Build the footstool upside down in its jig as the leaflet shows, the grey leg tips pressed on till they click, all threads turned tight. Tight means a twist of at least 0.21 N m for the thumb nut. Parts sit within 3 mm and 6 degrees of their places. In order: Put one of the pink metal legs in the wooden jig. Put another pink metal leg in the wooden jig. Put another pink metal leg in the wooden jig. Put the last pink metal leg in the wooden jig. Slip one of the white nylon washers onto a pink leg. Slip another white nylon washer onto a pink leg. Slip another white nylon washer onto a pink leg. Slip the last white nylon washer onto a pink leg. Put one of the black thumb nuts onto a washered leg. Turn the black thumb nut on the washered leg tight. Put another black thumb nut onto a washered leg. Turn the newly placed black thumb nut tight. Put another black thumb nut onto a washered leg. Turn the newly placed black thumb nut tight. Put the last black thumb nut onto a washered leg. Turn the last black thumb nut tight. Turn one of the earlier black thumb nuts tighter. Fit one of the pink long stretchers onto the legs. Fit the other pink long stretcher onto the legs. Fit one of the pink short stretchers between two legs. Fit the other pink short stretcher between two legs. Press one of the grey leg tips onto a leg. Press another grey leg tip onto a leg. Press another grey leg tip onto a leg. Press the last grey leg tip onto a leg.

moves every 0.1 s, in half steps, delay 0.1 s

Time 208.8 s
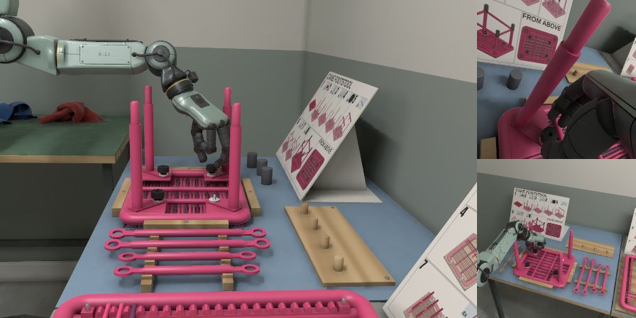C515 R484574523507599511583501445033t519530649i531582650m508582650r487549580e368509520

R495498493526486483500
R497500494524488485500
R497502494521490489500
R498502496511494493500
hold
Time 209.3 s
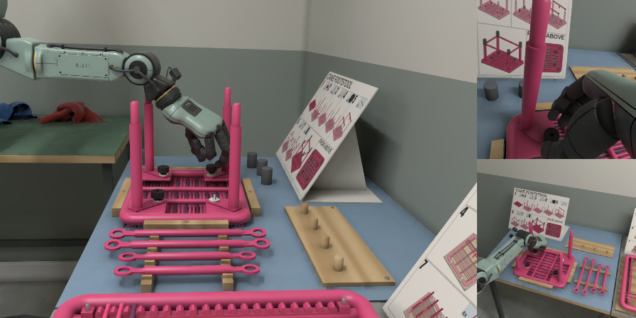C515 R483573522516593533589501455033t519530649i531582650m508582650r487549580e361509518

hold
hold
R500510500
R500518500
R502520500
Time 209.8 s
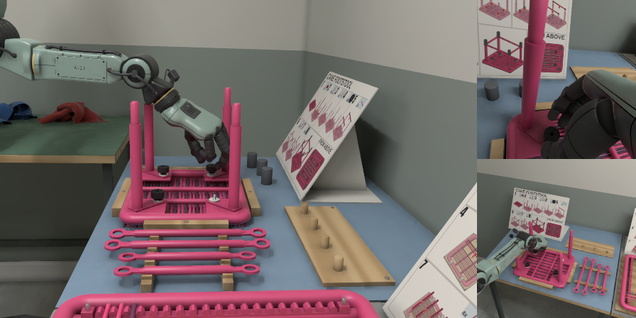C515 R483575522517593534589500455033t519530649i531582650m508582650r487549580e360509518

R500520500
R500512500
hold
hold
hold
R500500500500502500500
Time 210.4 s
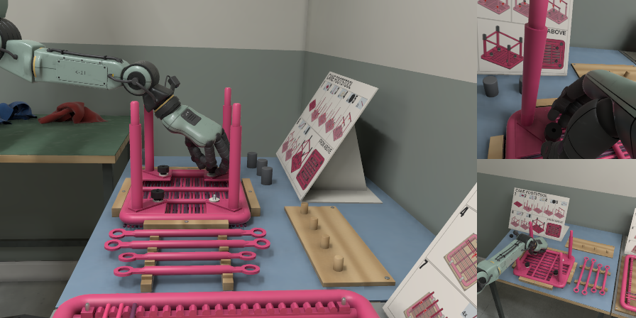C515 R484578522517593534589500455033t519530649i531582650m508582650r487549580e361509518

R502502502
R508502503
R516500502
R525498503
R533500504
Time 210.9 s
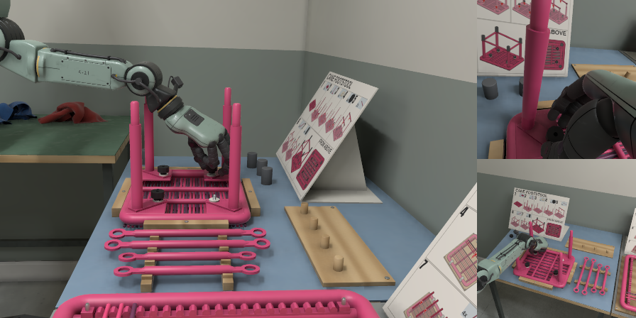C515 R486578522517593534589500454034t519528649i531582650m508582650r487549580e363509518

R536500498
R535498488t501506499
R527498476t500509499
R518498468t497512499
R502500464t494511499
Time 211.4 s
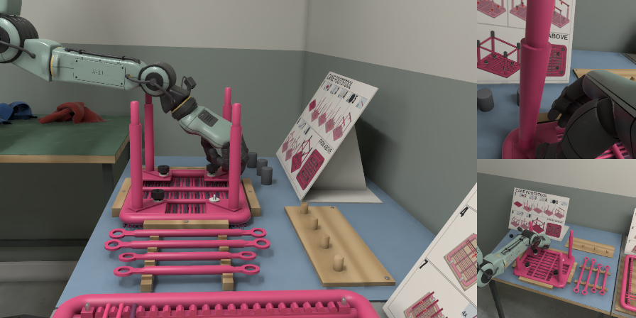C515 R494578521517593534589500454037t526526649i531582650m508582650r487549580e371508517

R486502467t492507499
R473504479t492501499
R467502492t495498500
R467502506t497495500
R474500517t499494501
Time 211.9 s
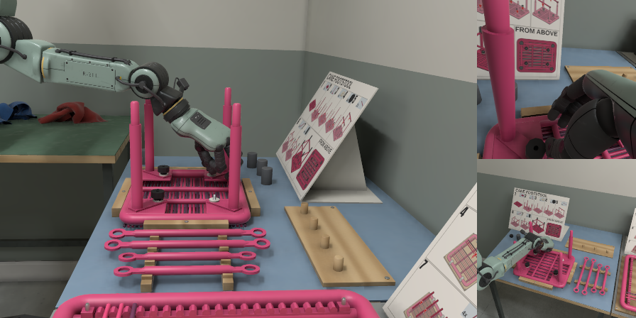C515 R489578515517593534589500454026t516537647i531582650m508582650r487549580e368509516

R483500526t502493501
R494500531t504492502
R506500530t505492501
R520500528t508494501
R532500516t509498501
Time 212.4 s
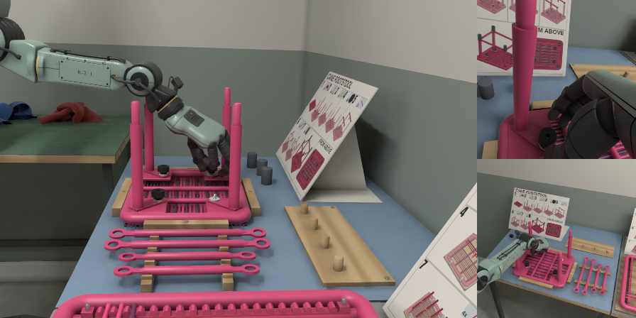C515 R486578521517593533589500454036t513526648i531582650m508582650r487549580e363509517

R537500503t508503500
R535498490t506506500
R530498478t503511499
R520496469t499516499
R508496465t496518498
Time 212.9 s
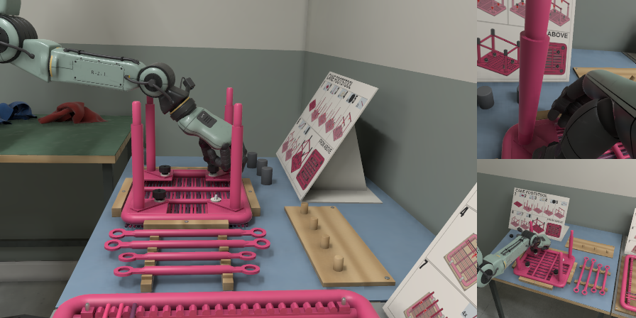C515 R493579521517593534589501454046t528517650i531582650m508582650r487549580e370508517

R495496462t494521498
R486496465t490525497
R477494473t485527496
R472494481t481527496
R473498491t477525496
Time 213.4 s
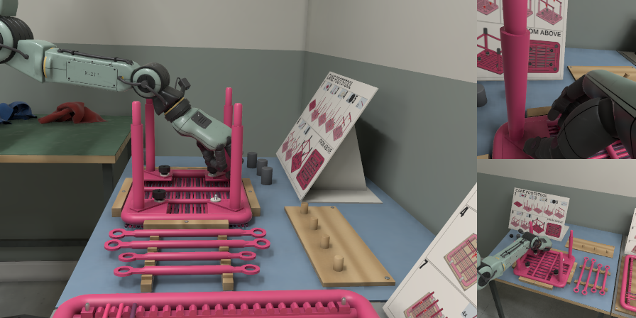C515 R490578518518592534588500453038t542525649i531582650m508582650r487549580e368509517

R477508507t476518496
R492510519498498502500t475516496
R505514524t477512496
R518516518t475509495
R528520511t478507496
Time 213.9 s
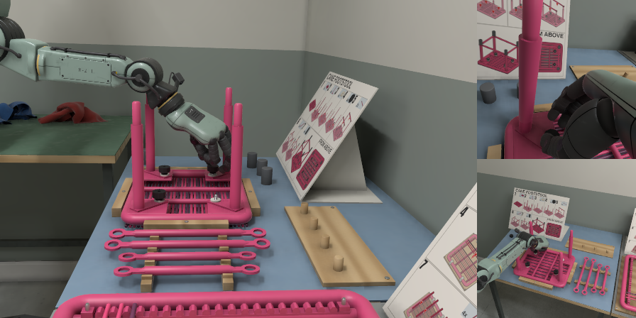C515 R486576522517592535588501453024t523539647i531582650m508582650r487549580e364509517

R534522500t482507496
R535526490t486509497
R531528476t490512497
R524530467t493517497
R509530463t494524496
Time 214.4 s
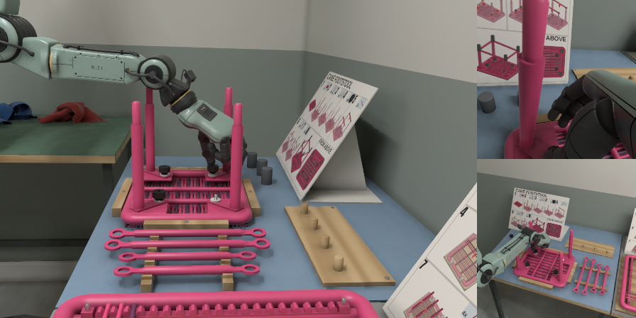C515 R493575521515592535588503453045t513518649i531582650m508582650r487549580e371508517

R495528462t493530495
R484524470t490535493
R477524481t489538492
R475524491t487538491
R478524503t487535490
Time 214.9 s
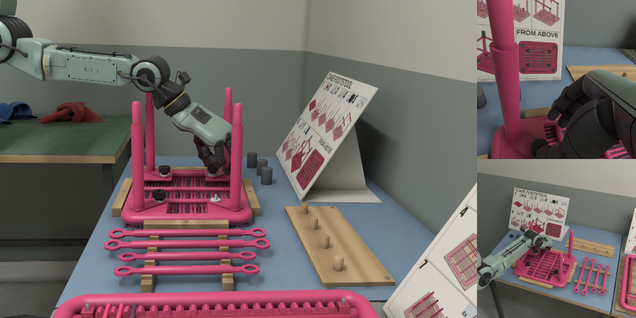C515 R488575516515592536588504453038t521524650i531582650m508582650r487549580e369509516

R488522518t493527491
R498502531t507489504
R502498530t510478508
R511498527t506476508
R513500521t509478506
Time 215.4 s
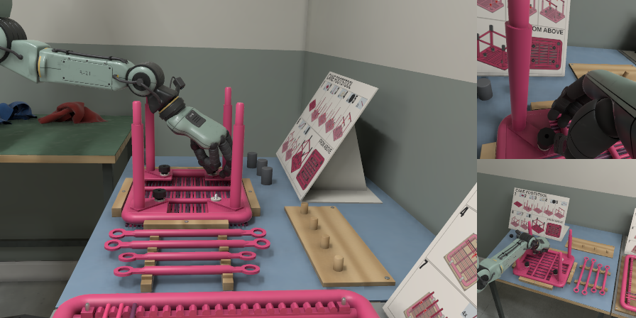C515 R487578520517593533589500454017t507546644i531582650m508582650r487549580e364509517

R508504519t514479505
Rt518484504
Rt522493502
R502500500t513500500
R499500492t501506499
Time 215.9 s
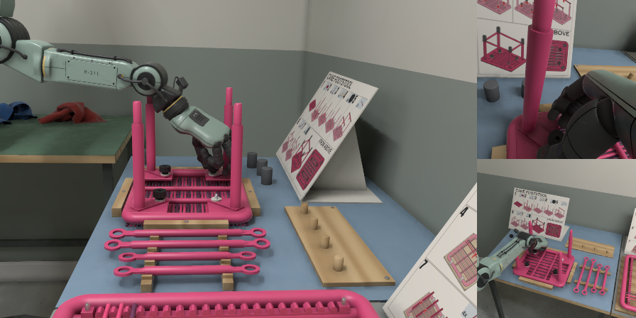C515 R488579524517593533589500454042t525521650i531582650m508582650r487549580e365509518

Rt493508499
R512500499t492507499
R526500499t494505499
R531500490t495507499
R529500476t496511499
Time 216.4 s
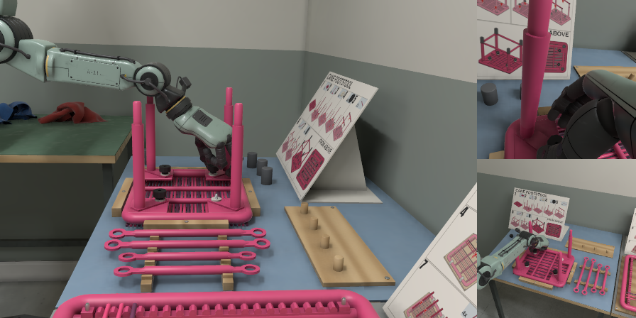C515 R491579523517593534589501454042t522521650i531582650m508582650r487549580e368509518

R520500467t496514498
R509500463t494519498
R495498462t489523497
R485498462t485527496
R476498469t481529495
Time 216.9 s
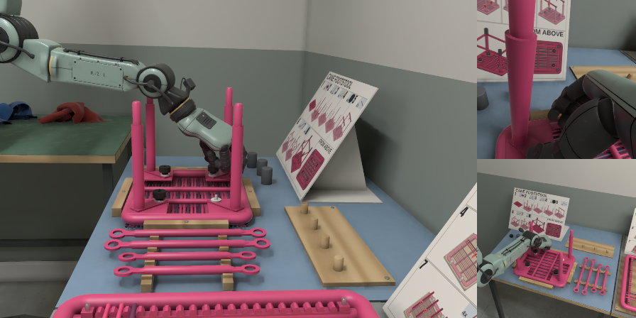C515 R492579519517593534588501453047t536516650i531582650m508582650r487549580e371508517

R471496475t477531494
R474496487t476533493
R487496506t483534491
R498502529t496511496
R507502535t505488504
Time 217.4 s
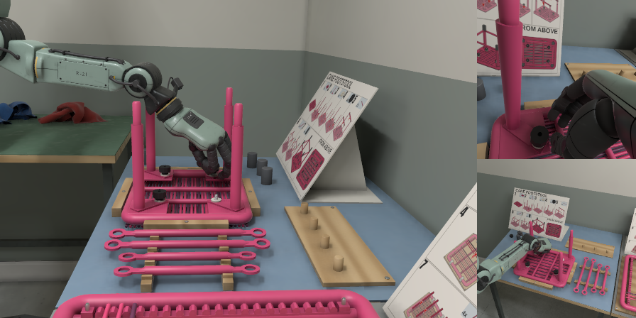C515 R486579517517593534588501453014t511549643i531582650m508582650r487549580e364509517

R516500530t505482506
R523500521t509479507
R530504514t513479506
R533506508t519480506
R528508500t524484505
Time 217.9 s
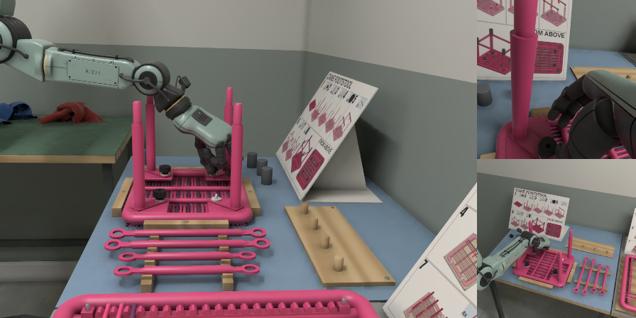C515 R491578520517593533589500454029t500534645i531582650m508582650r487549580e368509517

R521510491t529489504
R508510485t531495504
R496508484t533499502
R485506490t531503501
R476502499t526504499
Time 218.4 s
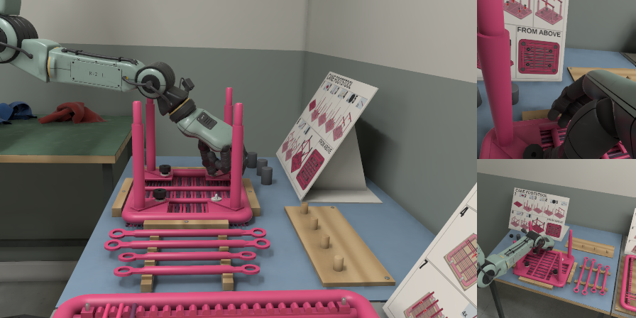C515 R492579515516593533590501455041t517522649i531582650m508582650r487549580e371508516

R473500511t522504499
R475498523t517501499
R482496532t515499500
R493496537t514498500
R508498535t511502499
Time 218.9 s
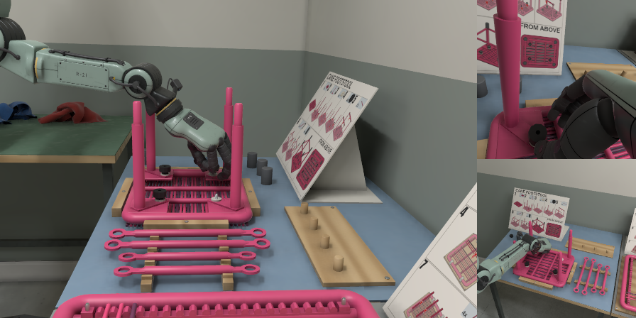C515 R485579518517593533589500455037t532525649i531582650m508582650r487549580e364509517

R522500528t501504499
R528502513t490502500
R528502501t486501501
R527498489t485501500
R524500479t487504500
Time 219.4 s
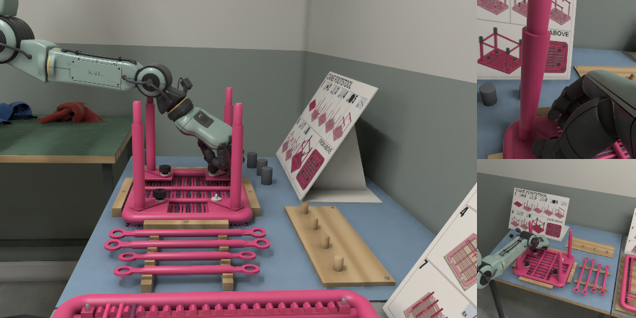C515 R491579523517593534589501454037t530525650i531582650m508582650r487549580e368509517

R517500472t489507499
R506502465t487510498
R502500466t486512498
R501500476t484507498
R501490492t489501499
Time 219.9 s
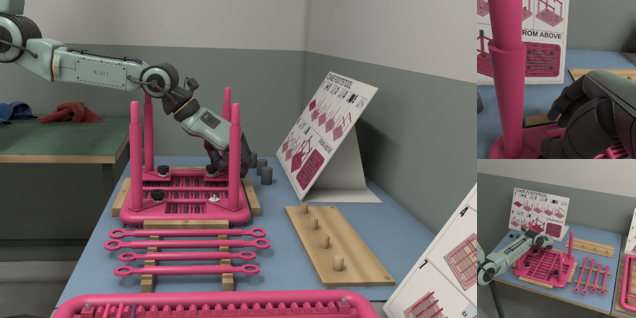C515 R495579516517593534588501453028t518534648i531582650m508582650r487549580e373508516

R500480502t499498500
R493482509498494500500t504496501
R487484510496488502500t507495501
R483490510495480507500
R481498510493472511500
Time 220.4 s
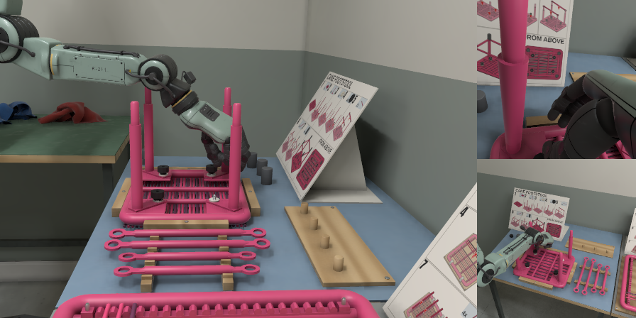C515 R493574517514594533591501459031t518531648i531582650m508582650r487549580e371508516

R481500512494468513500
R484500514492466513500
R484500514492466513500
R481500512492466513500
R483498512493468511500
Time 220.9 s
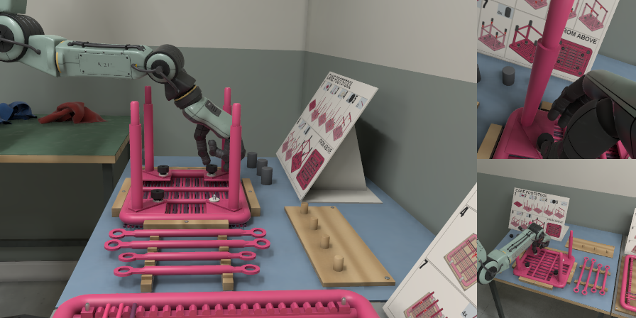C515 R487575521493596526599510488033t520530648i531582650m508582650r487549580e375508516

R485498512495474509500
R491500507497484506500
hold
R500500500
hold
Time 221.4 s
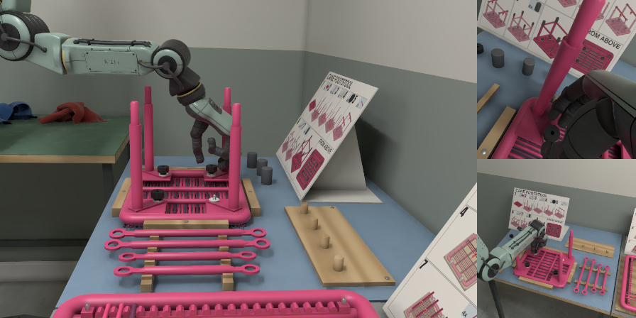C515 R484574522484597520599515504033t519530648i531582650m508582650r487549580e378507515

R500500498500502500500
R500502498501510496500
R498504498505520493500
R496508499507526491500
R496508499509530489500
R498508498509530489500
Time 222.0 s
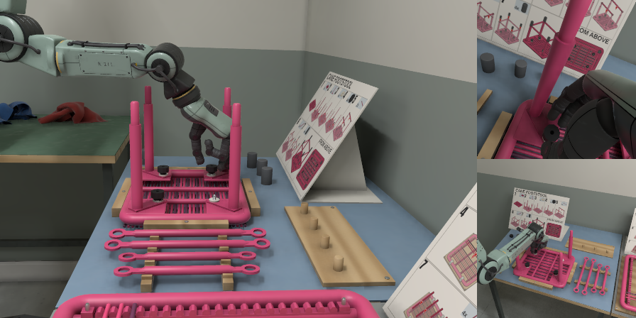C515 R484575522491596525599511492033t519530648i531582650m508582650r487549580e374508516

R498508498507530489500
R496510500507530489500
R496508500507530489500
R498508498507526489500
R498508498505522491500
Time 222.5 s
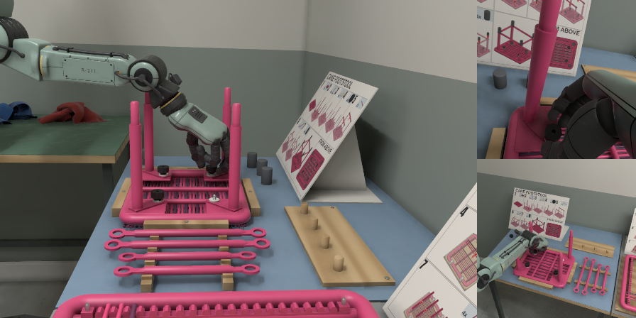C515 R484577522509594532593503464033t519530648i531582650m508582650r487549580e364509517

R506504501503514496500
R516502502500506498500
R527502503
R533500504500500500500
R536498498t501504500
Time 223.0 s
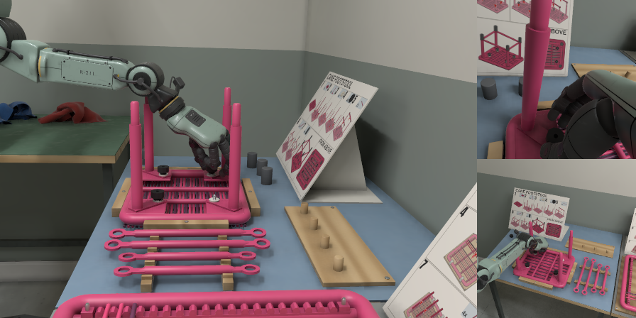C515 R487579522517593533589500454037t519526649i531582650m508582650r487549580e365509518

R535500488t500507500
R527500476t499510499
R518498470t496513499
R502502466t494511498
R486502467t492506499
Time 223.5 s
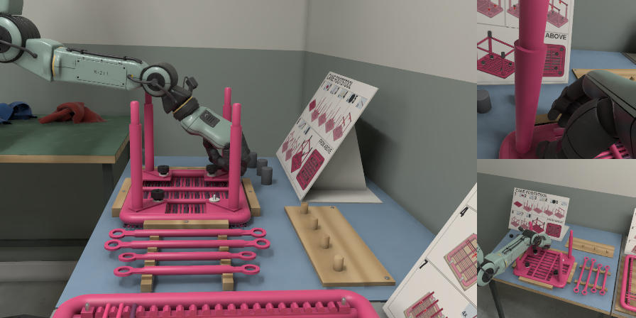C515 R495578520517593534588501453032t525530649i531582650m508582650r487549580e372508517

R475502479t494501499
R469500492t496498500
R468500506t501495501
R474500515t503493501
R481502525t504491502
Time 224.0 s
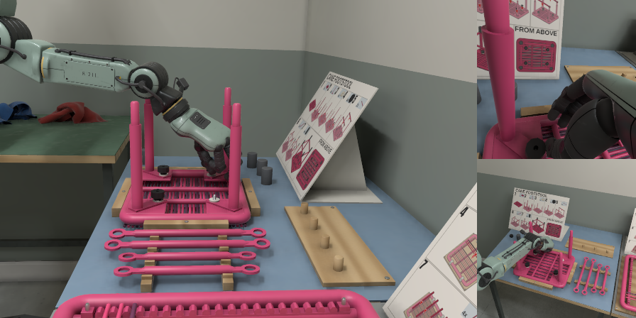C515 R489578515517593533589500454025t516538647i531582650m508582650r487549580e367509517

R492502531t505491502
R504502534t506491502
R518502532t510493502
R531500520t511498501
R535500506t507502500
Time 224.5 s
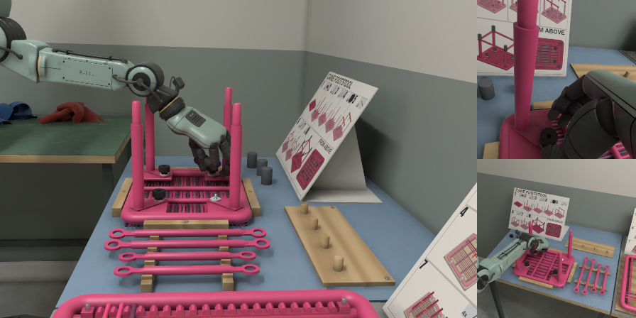C515 R487579521517593533589500454038t517524649i531582650m508582650r487549580e365509517

R535498492t505506499
R530498478t501510499
R518496470t498513498
R506498467t495515498
R494500465t493514498
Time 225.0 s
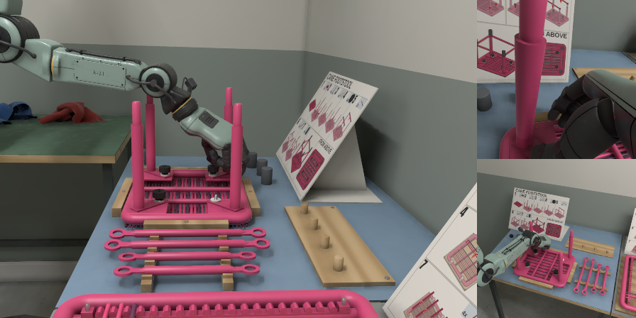C515 R494579520517593534589501454042t532521650i531582650m508582650r487549580e372508517

R478502468t490509498
R468504486t488502499
R464504504t487498500
R470504518t489494501
R479502525t495493502
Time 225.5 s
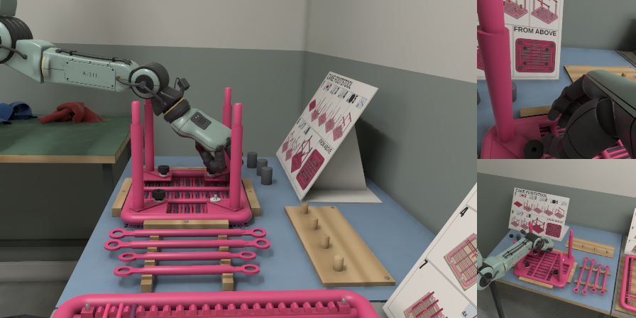C515 R489579515517593534589501453024t520539646i531582650m508582650r487549580e367509517

R490500517t500491502
R495502509t503490503
Rt505492502
Rt506493502
Rt506495501
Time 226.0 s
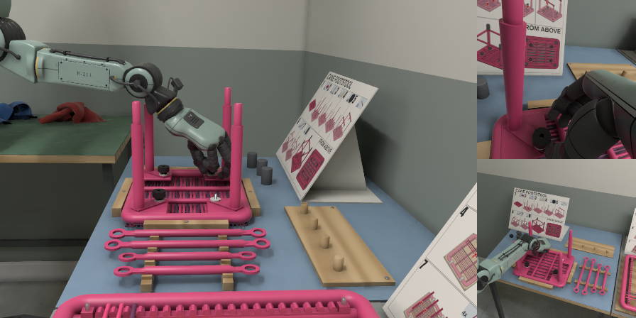C515 R486579518517593533589500454032t514531648i531582650m508582650r487549580e363509517

Rt506497501
R502500502t506499500
R505498511
R511498523t505501500
R519498524t505503500
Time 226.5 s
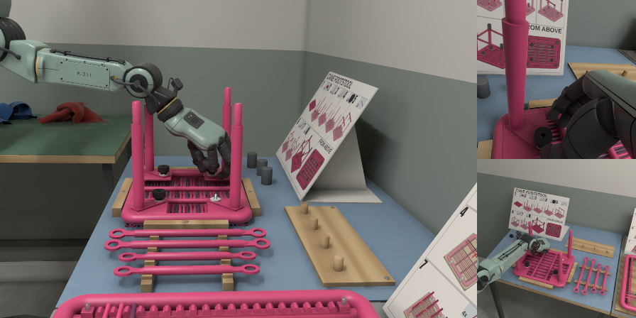C515 R486579519517593533589501454037t518525649i531582650m508582650r487549580e363509517

R528498517t505505500
R533500504t504506499
R537498491t502509499
R532498478t500512498
R522496469t497516498
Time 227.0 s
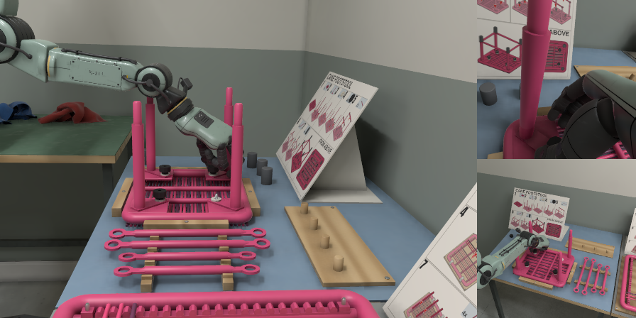C515 R491579522516593534589501454044t525519650i531582650m508582650r487549580e370508517

R508498465t494516498
R492500465t492512498
R477502475t490504499
R470500490t493499500
R468500506t495496501
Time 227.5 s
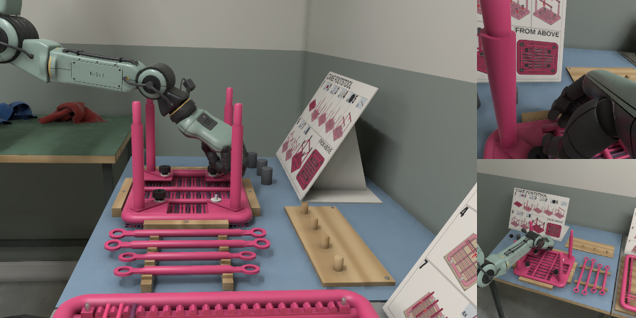C515 R492579515517593534589501454024t521539647i531582650m508582650r487549580e370508516

R474500515t499493501
R481502523t502490502
R490502530t504488502
R504502532t505489502
R518502530t506492502
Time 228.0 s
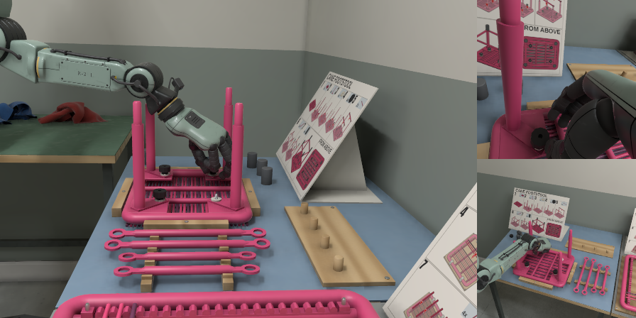C515 R486579518517593533589500454030t515533648i531582650m508582650r487549580e364509517

R529500519t507497501
R535500506t506502500
R535498492t504506500
R530498480t502510499
R523496471t499515499
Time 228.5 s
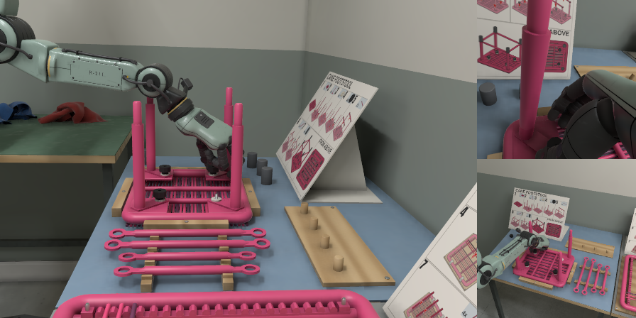C515 R491579522516593534589501454046t523517650i531582650m508582650r487549580e370508517

R514498466t497518498
R512494466t494521497
R511490472t487523497
R504490483t485514497
R501480496t493500500
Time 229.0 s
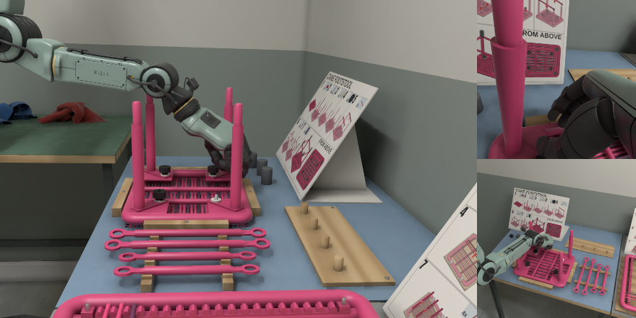C515 R495578516517593533588501453028t525535648i531582650m508582650r487549580e373508516

R495478509498494500500t498493501
R488484514496488502500t500491502
R486492514495480507500
R483498510493472511500
R483498510494468513500
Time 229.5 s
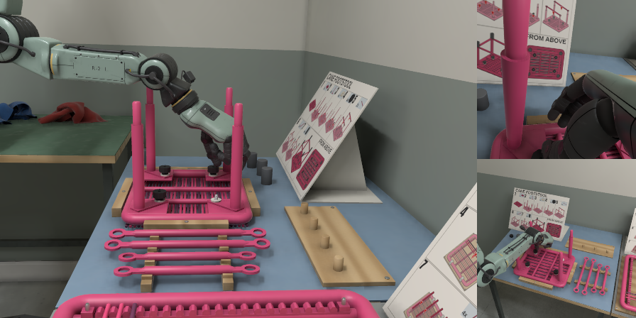C515 R492574518512594532592502461031t519531648i531582650m508582650r487549580e372508516

R483498512492466513500
R482500514492466513500
R482500514492466513500
R483500512493470511500
R485500510495474509500
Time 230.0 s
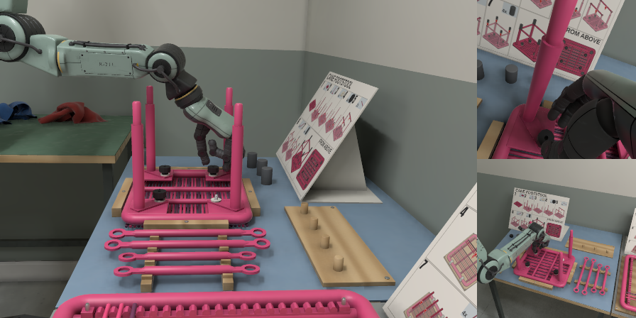C515 R487575521491597525599511492032t519531649i531582650m508582650r487549580e376507515

R491500507497484506500
hold
R500500500500498502500
hold
hold
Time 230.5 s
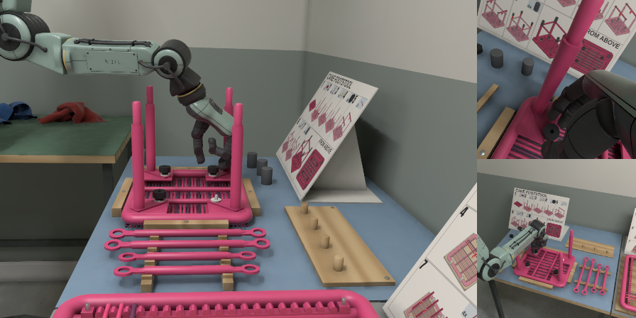C515 R484575522484597520599516504032t519531649i531582650m508582650r487549580e379507515

R504506500i500499500m500499500
R506512501
R504514501
R502514500t501502500i500498500m500498500
R500514500500504498500t501505500i500495500m500495500
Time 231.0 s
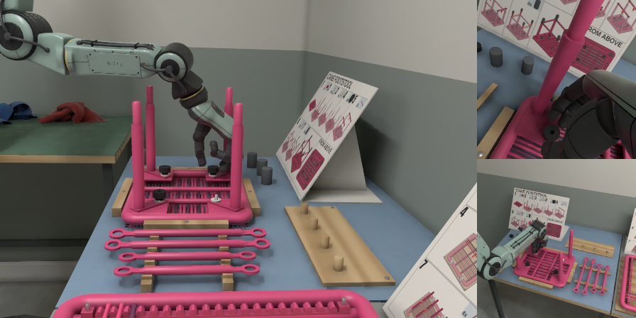C515 R485577522483596520599516504031t519531649i531581650m508581650r487549580e380506515

R500510500500508498500i500495500m500495500
R498506500500504500500t500505500i500494500m500495500
R500502500500498500500t500499500i500494500m500495500
R500500500500494500500i500494500m500499500
R500500500500492500500t500508498i499497499m500496498
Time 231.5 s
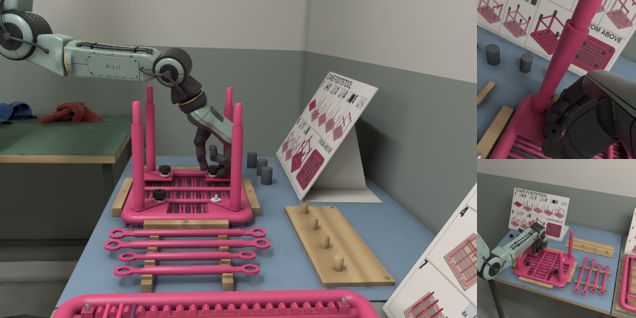C515 R485579522485597521599515502022t520534649i531575650m508576650r487549580e380506515

R498502500500496500500t502524493i498491496m500491495r500500497
R498500500500504500500t503537486i497485493m499484492r500500496
R498498500500518500500t502531489i498486495m499487494
R498498500500530500500t502526491i498488496m500488495r500500497
R500498498500536500500i498488496r500500497
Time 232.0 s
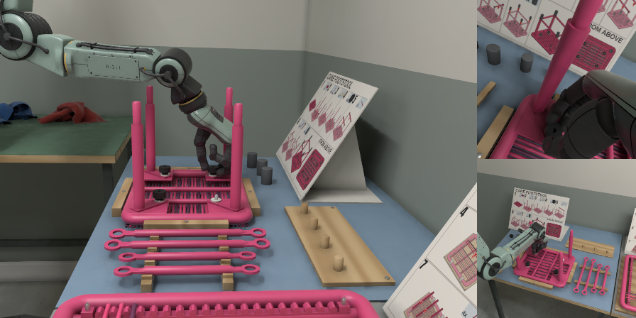C515 R485579522485597521599515499017t519537648i531573649m507575649r487549576e379507515

R500500498500536500500m500487495r500500497
R498500498500536500500t504527491r500500497
R498498500500536500500t504529489i497486495m499485494r500501497
R498500500500536500500t505530489r500501497
R498500500500536500500r500501497
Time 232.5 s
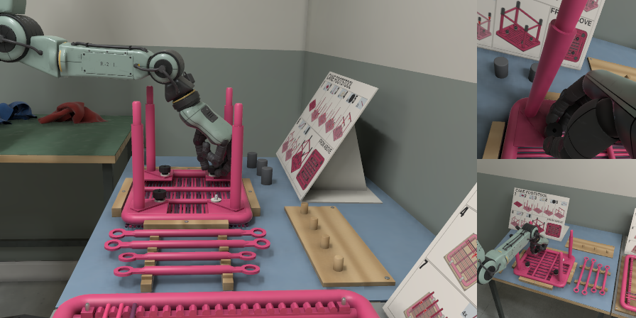C515 R485579522494597525593515466018t519537648i531573650m508575649r487549572e374508517

R498498500500536502500t505531488m499484493r500501497
R498500500500536502500i498485494
R500500500500536500500r500502498
R498498500500536500500t505532487i497484494
R498498500500536502500t506535486i497484494m500483493
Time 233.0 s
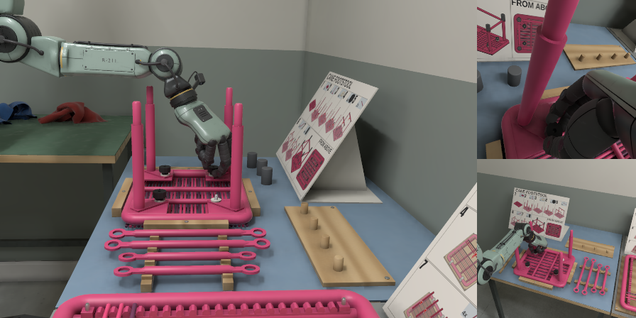C515 R485579522503597526576515436017t519537648i531573649m508575649r487551568e372508519

R500500500500534502500t506536485i497483493m499482492
R500498500500522500500
R500498500
hold
hold
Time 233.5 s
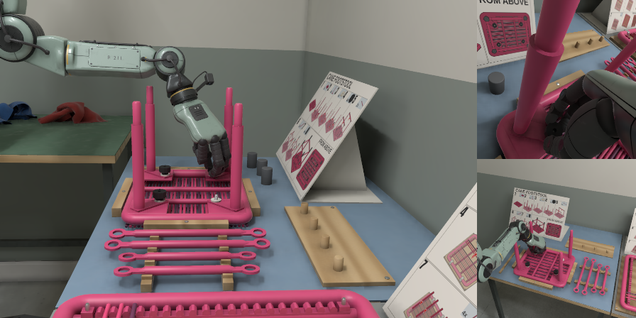C515 R485579522509597524558515420016t519538648i532572649m506574649r487552567e374508520

R500498498502498500500t503519494i498491497m501492497
R500500500502494500500t500501500i500500501m500500501
R500500500500490500500t500499500i500501500m500501500
R502500500500484500500
R502500500500474502500t500500499i500500499m500501499
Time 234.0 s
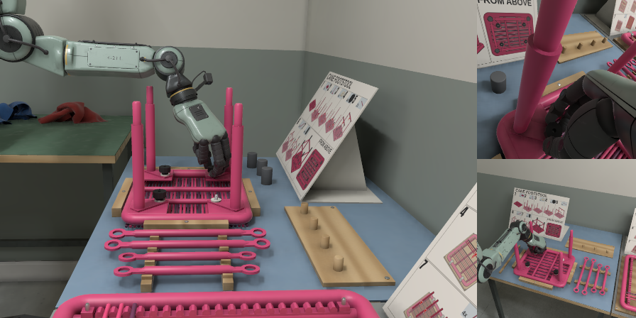C515 R485579522507597525562515423020t519536649i532574650m506575650r487552567e374508520

R502500500500466500500i500501500
R502500500500464500500t500498500i500503500m500503500
R500500500500464500500m500503500
R502500498502466500500t499498500m500503500
R502500498502466500500m500501500r500500501
